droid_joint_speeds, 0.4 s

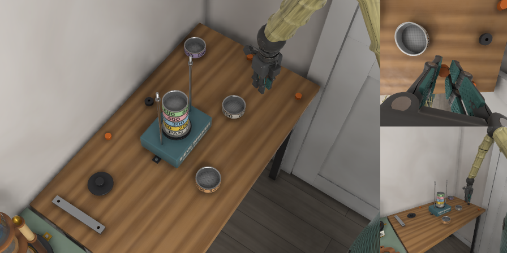R joints 145 25 -30 118 -4 -21 1, 523 -579 113, 0 -1 -100, -58 -82 1, 18. Torso joints 608. Camera 444 425 1458, 16 -49 -86, -95 -32 0

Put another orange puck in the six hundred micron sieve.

[0.11, -0.29, 0.24, 0.10, 0.00, -0.12, 0.05, 0.90, 0.001]
